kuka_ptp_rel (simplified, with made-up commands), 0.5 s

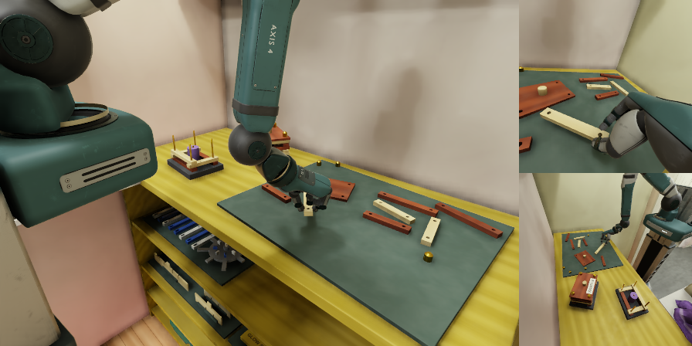R joints 32 51 138 -53 36, 432 -195 64, 37 19 -91, 49 -87 1, 7, tips 15 29 124, 16 58 125, 7 44 66. Torso joints 756. Base. Camera -106 -461 424, 72 55 -42, 60 -80 -1

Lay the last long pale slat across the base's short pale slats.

PTP_REL {A1 -0.06, A2 -2.40, A3 1.13, A4 1.28, A5 0.04}
GRIP(0.0)
SET_middle({middle_x 0.1, middle_y 1.1, middle_z -1.2})
